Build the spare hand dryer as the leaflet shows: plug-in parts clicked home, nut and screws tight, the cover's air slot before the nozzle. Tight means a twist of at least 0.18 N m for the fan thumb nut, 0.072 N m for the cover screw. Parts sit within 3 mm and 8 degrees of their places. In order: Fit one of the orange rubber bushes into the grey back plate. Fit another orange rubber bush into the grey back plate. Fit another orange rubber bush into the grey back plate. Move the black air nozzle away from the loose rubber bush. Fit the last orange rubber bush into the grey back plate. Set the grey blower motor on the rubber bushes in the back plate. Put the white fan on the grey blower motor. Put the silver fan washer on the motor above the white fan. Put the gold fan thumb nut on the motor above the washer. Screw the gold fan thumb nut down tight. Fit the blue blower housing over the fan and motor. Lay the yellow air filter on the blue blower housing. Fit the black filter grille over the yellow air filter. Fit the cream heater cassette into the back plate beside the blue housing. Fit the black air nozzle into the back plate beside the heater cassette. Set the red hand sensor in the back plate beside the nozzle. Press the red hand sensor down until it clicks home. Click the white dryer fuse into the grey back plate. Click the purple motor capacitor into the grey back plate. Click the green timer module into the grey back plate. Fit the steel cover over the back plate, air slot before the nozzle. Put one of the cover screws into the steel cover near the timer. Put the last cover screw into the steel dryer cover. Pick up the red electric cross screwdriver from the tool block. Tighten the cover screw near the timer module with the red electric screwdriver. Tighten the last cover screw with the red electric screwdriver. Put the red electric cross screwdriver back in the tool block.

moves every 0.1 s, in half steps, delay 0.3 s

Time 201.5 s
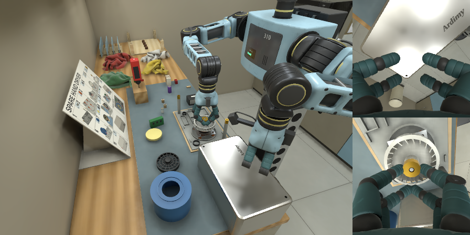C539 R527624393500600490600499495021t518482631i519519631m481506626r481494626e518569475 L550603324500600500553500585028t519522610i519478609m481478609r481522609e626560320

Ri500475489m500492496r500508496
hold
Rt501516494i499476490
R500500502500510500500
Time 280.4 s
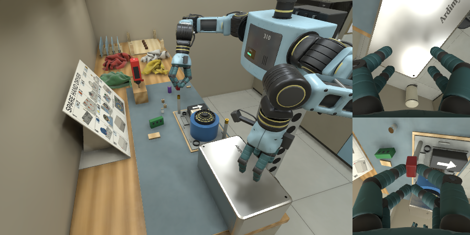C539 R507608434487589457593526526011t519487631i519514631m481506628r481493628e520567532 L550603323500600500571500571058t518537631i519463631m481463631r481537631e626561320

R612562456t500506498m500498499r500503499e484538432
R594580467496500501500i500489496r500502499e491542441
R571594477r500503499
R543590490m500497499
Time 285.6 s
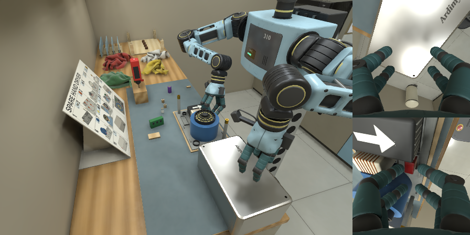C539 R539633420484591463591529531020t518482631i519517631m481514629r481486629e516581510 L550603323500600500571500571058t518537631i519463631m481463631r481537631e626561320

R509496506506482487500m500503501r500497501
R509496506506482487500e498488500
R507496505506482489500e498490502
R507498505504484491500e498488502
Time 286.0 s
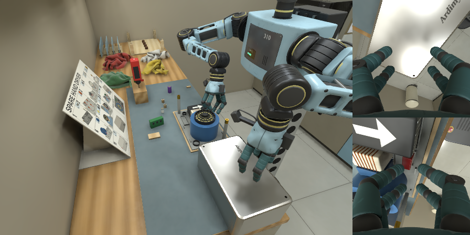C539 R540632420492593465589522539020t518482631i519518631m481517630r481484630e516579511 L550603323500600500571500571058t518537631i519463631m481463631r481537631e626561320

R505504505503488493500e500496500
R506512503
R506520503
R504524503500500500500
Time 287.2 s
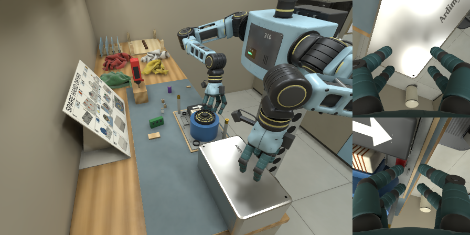C539 R542634421501595467585516550021t518481630i519518631m481518631r481482631e516578511 L550603323500600500571500571058t518537631i519463631m481463631r481537631e625560320

R502494500495510503500t502501502
R504488501491518515500
R508484500488526522500
R510480500485528526500t500500499
R510486500488522520500t499500499
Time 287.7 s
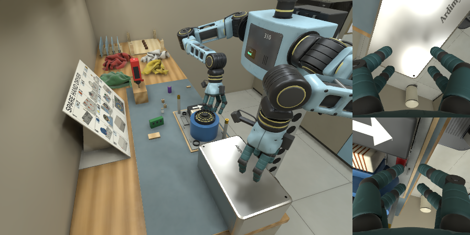C539 R542633421499594467586518548020t519482632i519518631m481518631r481482631e515579511 L550604323500600500571500571058t518537631i519463631m481463631r481537631e625560320

R506492499
hold
hold
hold
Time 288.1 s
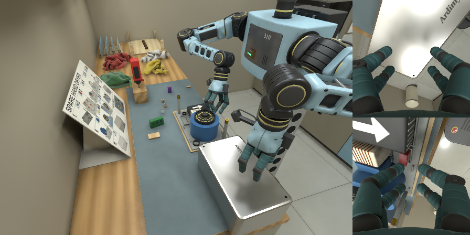C539 R543631421483591462589531535020t519482632i519518631m481518631r481482631e515579509 L550603323500600500571500571058t518537631i519463631m481463631r481537631e626560320

hold
R502474502
R502446502e491468496
R502412502
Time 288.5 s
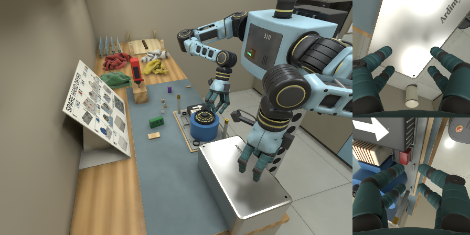C539 R543631420481590462589533533020t519482632i519518631m481518631r481482631e515580508 L550603323500600500571500571058t518537631i519463631m481463631r481537631e626560320

R502394502
R502398502
R502416502
R502448502
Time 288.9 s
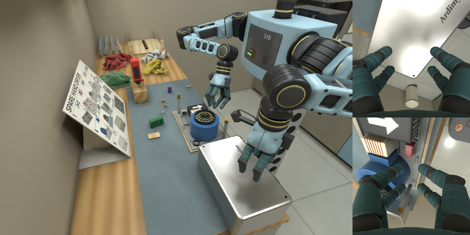C539 R543622420481590462589533533020t519482631i519518631m481518631r481482631e514576507 L550603323500600500571500571058t518537631i519463631m481463631r481537631e626561320

R502474502
hold
hold
hold
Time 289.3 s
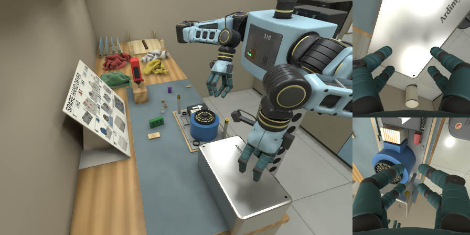C539 R543609420481590462589533533020t519482631i519518631m481518631r481482631e513569506 L550603323500600500571500571058t518537631i519463631m481463631r481537631e626561320

B500501500
B500509500
B500522500
B500536500
B500542500
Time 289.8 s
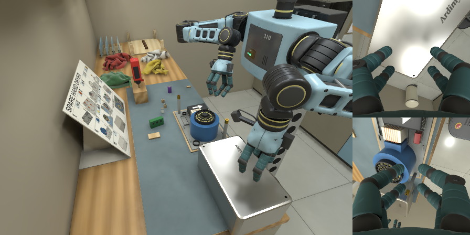C539 R543609420481590462589533533020t519482631i519518631m481518631r481482631e513569506 L550603323500600500571500571058t518537631i519463631m481463631r481537631e626561320

B499540500
B499530500
L500494512498500500500
hold
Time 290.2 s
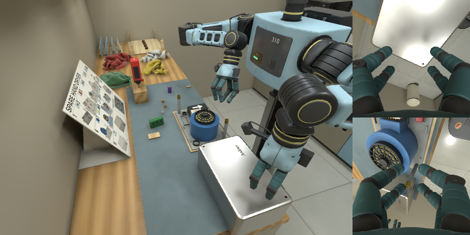C539 R547609406481590462589533533020t519482631i519518631m481518631r481482631e516569494 L554604309500600500571500571058t518537631i519463631m481463631r481537631e629561308

hold
hold
hold
hold
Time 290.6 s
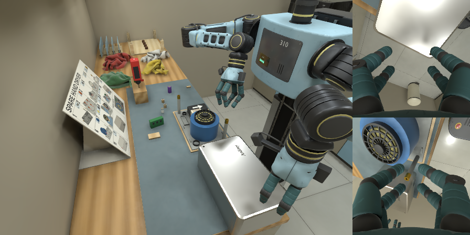C539 R548609402481590462589533533020t519482631i519518631m481518631r481482631e519569488 L556603304500600500571500571058t518537631i519463631m481463631r481537631e631560301

hold
hold
hold
hold
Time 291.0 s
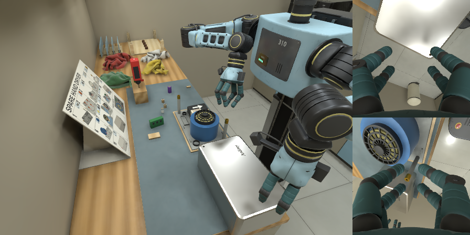C539 R549609401481591462589533533020t519482631i519518631m481518631r481482631e519569487 L556604304500600500570500571058t518537631i519463631m481463631r481537631e631561301

hold
hold
R480494510504504499500t500497499i500503500m500503500r500497500
R453488524507510495500
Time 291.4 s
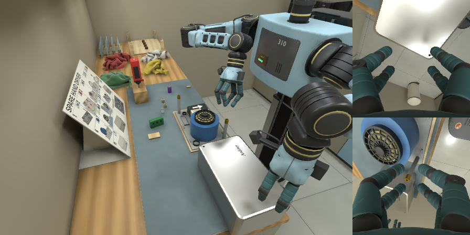C539 R548609402481590462589533533020t519482631i519518631m481518631r481482631e519569487 L556603304500600500571500571058t518537631i519463631m481463631r481537631e631561301

R420482538514518492500t500497500i500502500r500497500
R395478548516522491500
R380480553520526490500
R372482555521526488500
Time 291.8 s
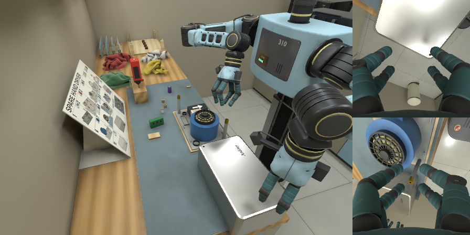C539 R544608403481592465590531531025t519480631i519521631m481520631r481480631e519568488 L556603304500600500571500571058t518537631i519463631m481463631r481537631e631561301

R369488557521528488500
R369494559519528485500
R369504559519528485500
R369512559519528485500
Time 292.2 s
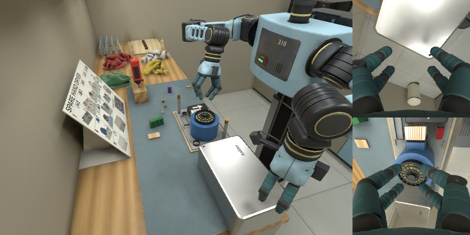C539 R525605412484596477595521521026t519479631i519521631m481521631r481479631e520566497 L556603304500600500571500571058t518537631i519463631m481463631r481537631e631561301

R372526555517528485500
R376542554517526485500
R389564550515524486500
R402584547512520488500
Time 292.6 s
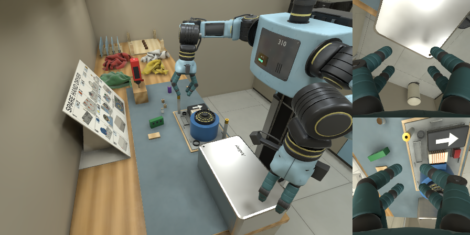C539 R504606421490599489599511508026t519478631i519521631m481521631r481479631e521565502 L556603304500600500571500571058t518537631i519463631m481463631r481537631e631561301

R426602535510516492500
R449612525507512495500
R473604515
R488586508
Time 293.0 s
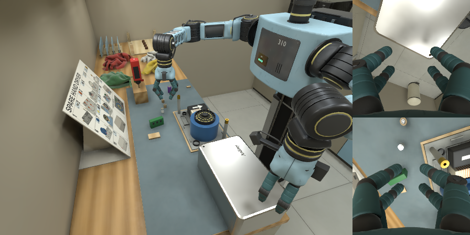C539 R486616429499600498600501495026t519478631i519521631m481521631r481479631e521567500 L556603304500600500571500571058t518537631i519463631m481463631r481537631e631561301

R497554504
hold
hold
hold
